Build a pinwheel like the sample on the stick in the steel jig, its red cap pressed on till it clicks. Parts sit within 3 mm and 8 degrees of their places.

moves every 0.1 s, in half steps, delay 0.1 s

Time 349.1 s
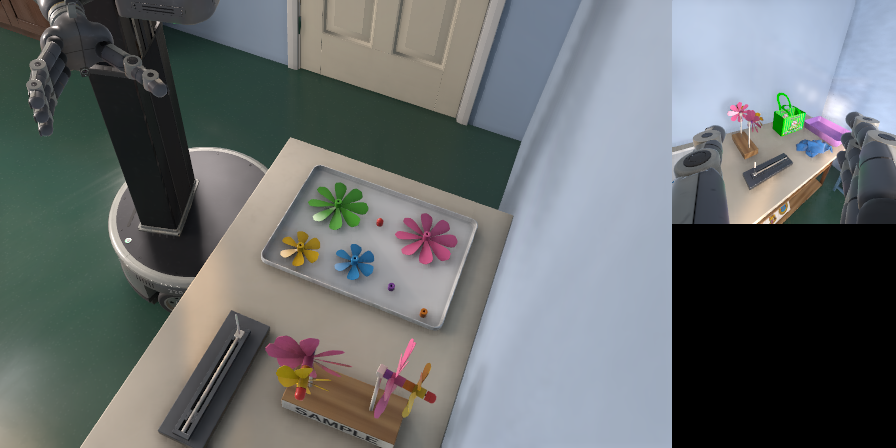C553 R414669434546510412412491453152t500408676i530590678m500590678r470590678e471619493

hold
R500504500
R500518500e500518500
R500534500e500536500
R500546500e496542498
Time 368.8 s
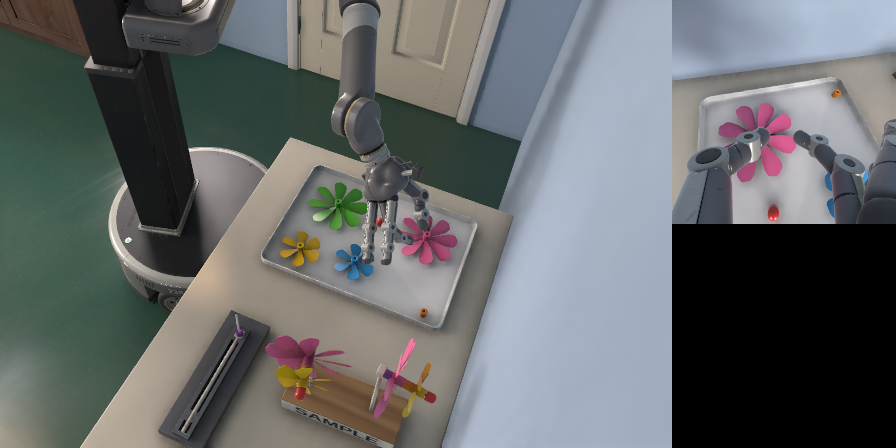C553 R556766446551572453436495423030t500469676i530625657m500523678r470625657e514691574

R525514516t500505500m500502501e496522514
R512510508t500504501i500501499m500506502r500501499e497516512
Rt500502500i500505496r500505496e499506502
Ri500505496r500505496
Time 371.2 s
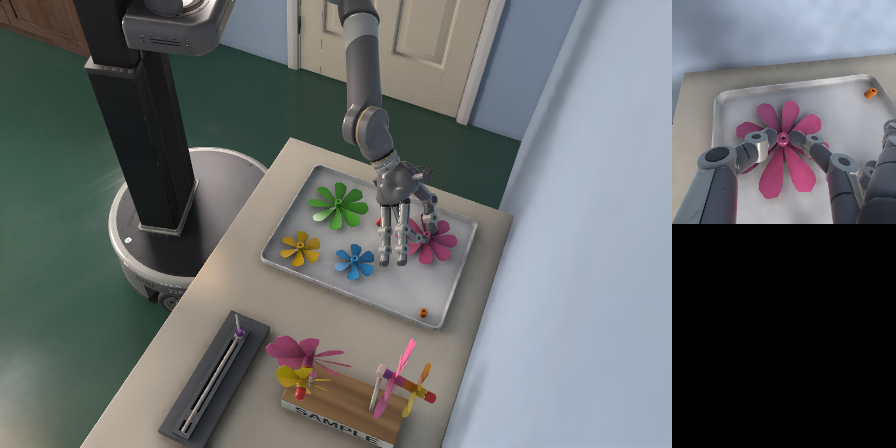C553 R564775452554571454439496421013t500480676i530624657m500516678r470621660e513698577

Rt500502499i500499501m500497498r500503497
Ri500494505m500495498r500501499
Rt500505499i500493506m500494498r500499501
R500498500t500505499i500492506r500498501
R500490500i500492506r500499501
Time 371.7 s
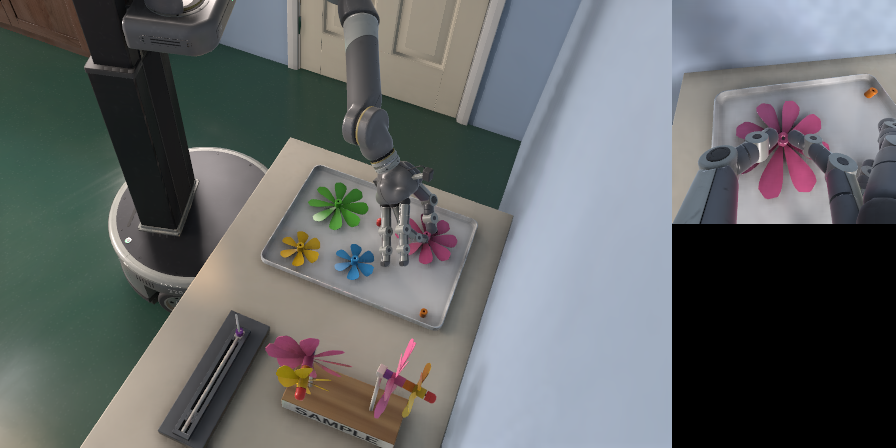C553 R564775452554571454439496421011t500480676i530619661m500515678r470619662e513698577

R496476498
R490460493i500495503r500496503
R476450485500504500500i500497502r500498501
R458446472500506500500
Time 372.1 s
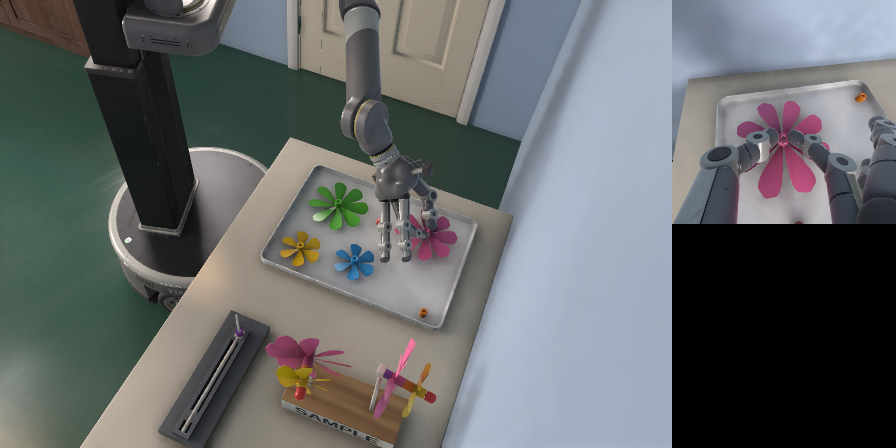C553 R562769451554571454438496421011t500481676i530611667m500515679r470616664e513695577

R439448460500506500500r500498501e506474478
R427454453500506500500r500495503e505480469
R422460450500506500500e505482460
R421466448500506500500e504484453
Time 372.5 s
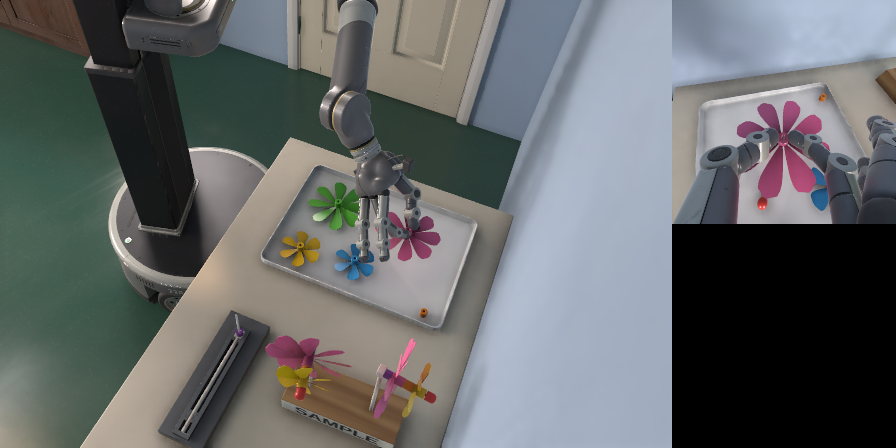C553 R548758442552570451435495424011t500481676i530611667m500515679r470612666e514689573

R417472446500508500500e503484451
R417472446500508500500e501486445
R417476446500508500500e499492445
R417480446500508500500e497490439
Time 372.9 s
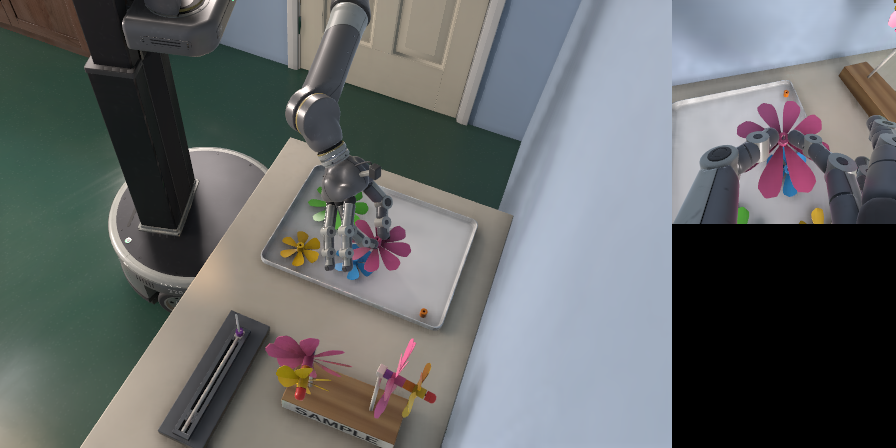C553 R530752430549570448431495428011t500481676i530611667m500515679r470611667e515685563

R417482446500508500500e495490436
R414482447502508501500e492494432
R415484445500508500500
R415490445499508502500
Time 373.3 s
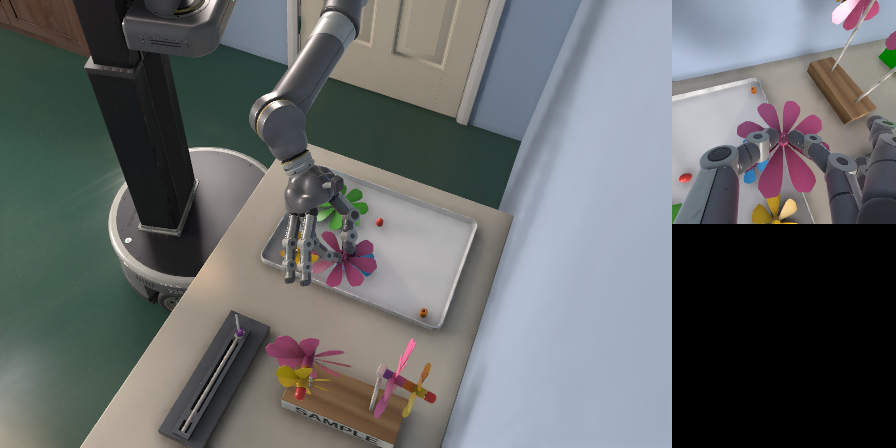C553 R511748418545571446426496432011t500481676i530611667m500515679r470611667e514683549

R415488445499510502500
R413492446500510500500e480496429
R413494446500508500500e474502424
R413494444500508500500e471502425
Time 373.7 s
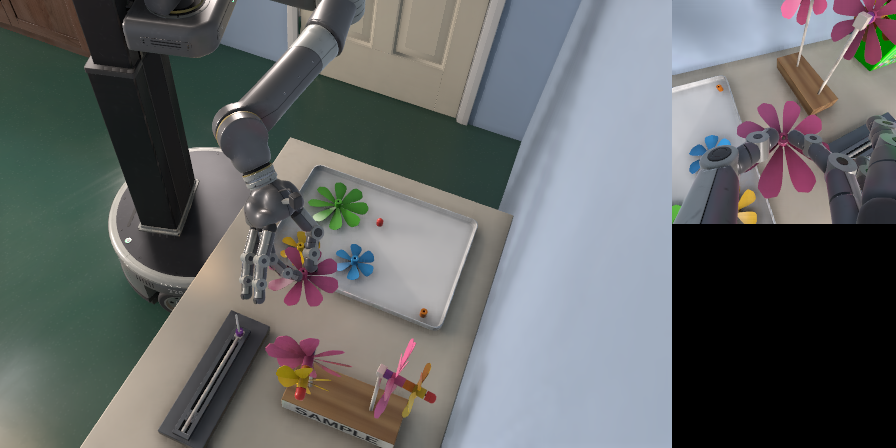C553 R492746406541571443422495438011t500481676i530611667m500515679r470611667e510682533

R415498445500508500500e467502425
R416500448500506500500e465504428
R424502451497506501500
R435504459
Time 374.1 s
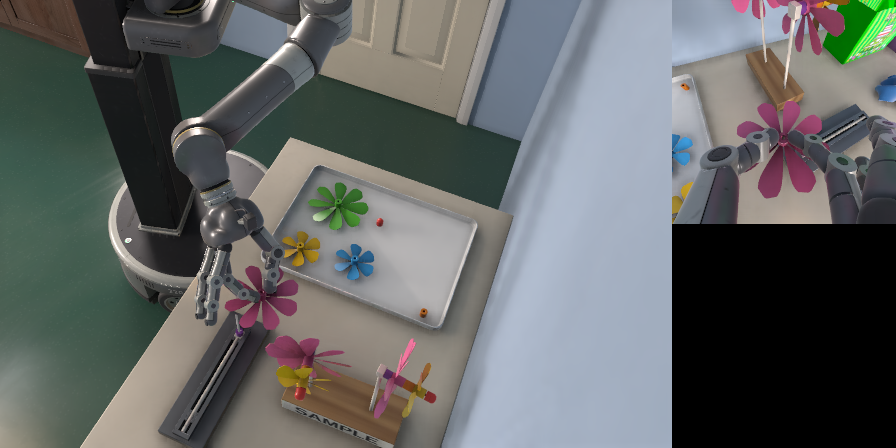C553 R473746393539571441419495441011t500481676i530611667m500515679r470611667e503682517

R453506469500504500500
R469508481
R485506491
R495502497
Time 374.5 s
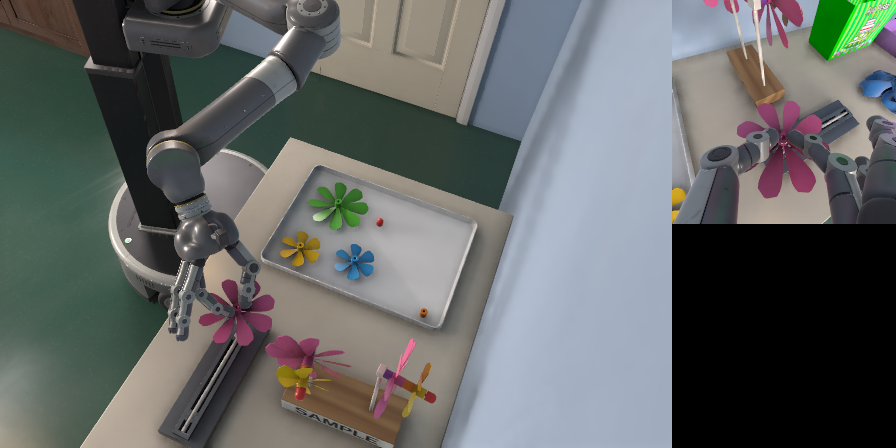C553 R464747387537571440418495443011t500481676i530611667m500515679r470611667e497683507

hold
hold
hold
R500504500
R500508500
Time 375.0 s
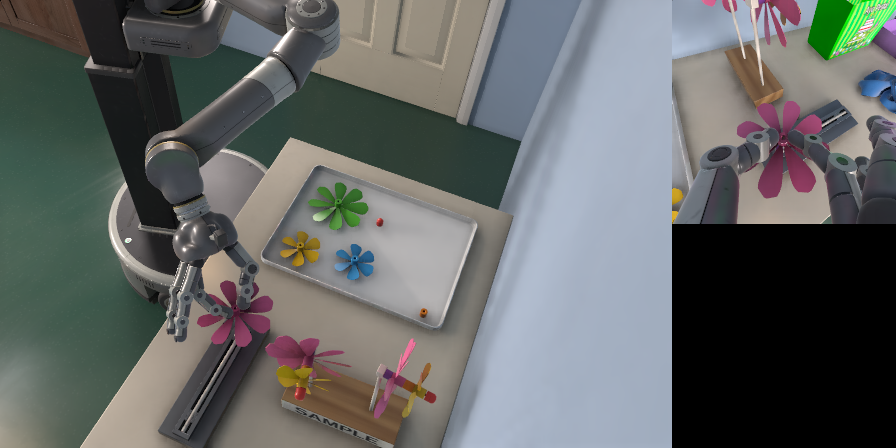C553 R464747387537571440418495443011t500481676i530611667m500515679r470611667e497683507

R500510500
R499510502
R499514502
R500518500
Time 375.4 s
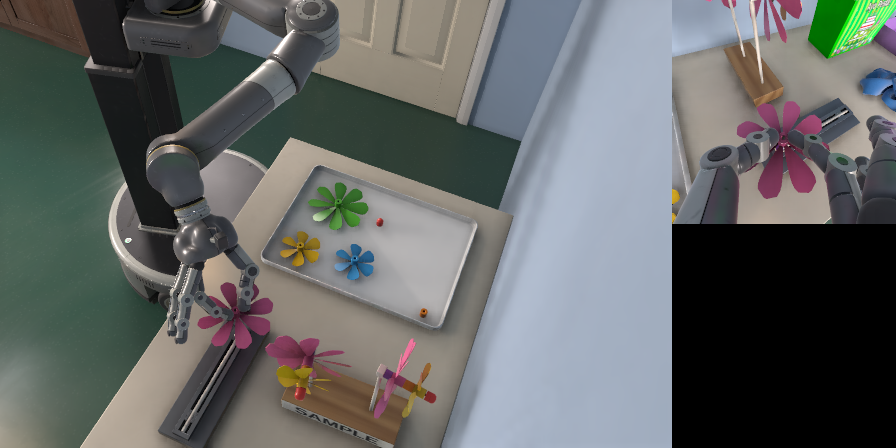C553 R464750387537571440418495443011t500481676i530611667m500515679r470611667e497684506

R500530500
R500542500
R500548500e496532498
R500544500e496530498
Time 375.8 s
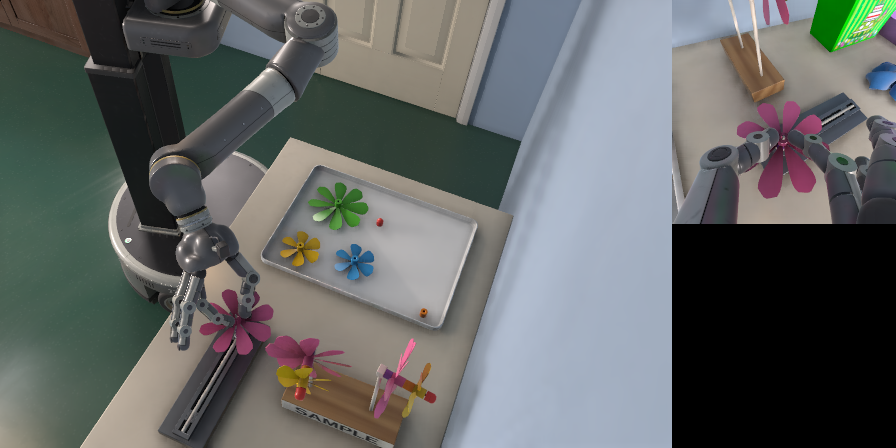C553 R464757387537571440418495443011t500481676i530611667m500515679r470611667e496687506

R499536502e496524498
R499526502
R500518500
R500512500t500503499m500495498
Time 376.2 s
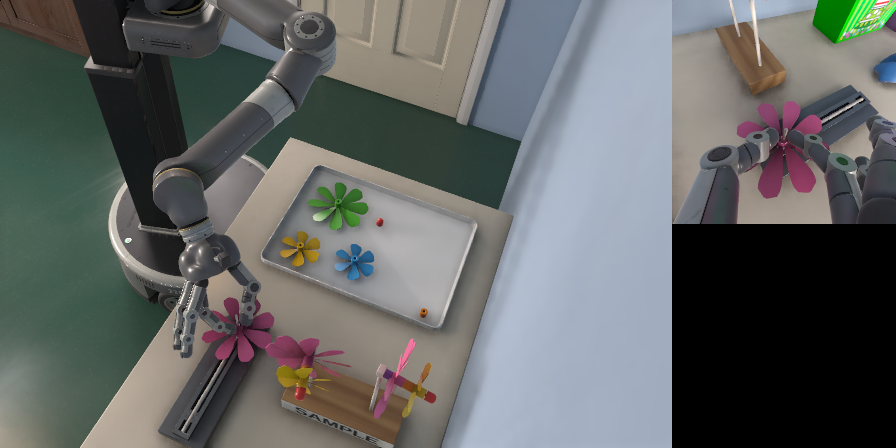C553 R464765387537571440418495443011t500481676i530611667m500515679r470611667e496693506

Rt500501500m500498500
Rt500499500m500501500
R500500500t500498500m500502500
Rt500496500m500503500
